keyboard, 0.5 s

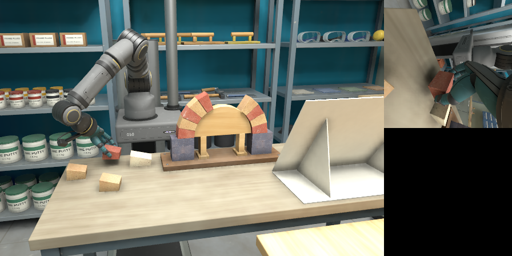R -282 378 951, 54 84 5, -8 0 100, 44, tips 13 9 105, 18 65 105, 3 66 105. Base. Camera 423, 0 30 95, 100 1 0

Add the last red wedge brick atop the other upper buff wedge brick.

> r11 x15
